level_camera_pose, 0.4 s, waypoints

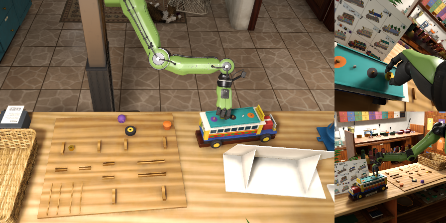R 294 1006 969, -1 100 5, -6 5 -100, 1, tips 2 35 124, 27 58 125, 6 45 69, -10 42 61. Base. Camera 1172, 3 72 70, 100 -4 0
R573751492499600505494505400001t500500500i500500500m500500500r500500500 B500500500

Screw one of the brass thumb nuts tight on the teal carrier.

R573752492499600505494505400000t514507498i493493497
